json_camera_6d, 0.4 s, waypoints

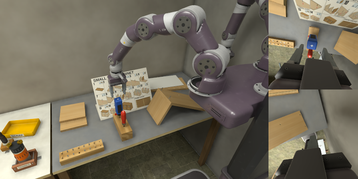R 580 -146 1140, 2 82 57, 98 -13 15, 0. L -97 22 1005, 1 82 57, 93 -22 31, 66. Base. Camera 1659, -2 -82 -57
{"right": {"position": [0.580, -0.146, 1.140], "rotation": [-0.196, -0.555, 0.808, 0.980, -0.131, 0.148], "gripper": 0.000}, "left": {"position": [-0.097, 0.022, 1.005], "rotation": [-0.379, -0.525, 0.762, 0.925, -0.224, 0.305], "gripper": 0.066}, "base": [0.000, 0.000, 0.000]}

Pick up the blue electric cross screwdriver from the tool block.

{"right": {"position": [0.580, -0.146, 1.140], "rotation": [-0.196, -0.555, 0.808, 0.980, -0.131, 0.148], "gripper": 0.000}, "left": {"position": [-0.099, 0.117, 1.067], "rotation": [-0.407, -0.517, 0.753, 0.913, -0.240, 0.328], "gripper": 0.066}, "base": [0.000, 0.000, 0.000]}
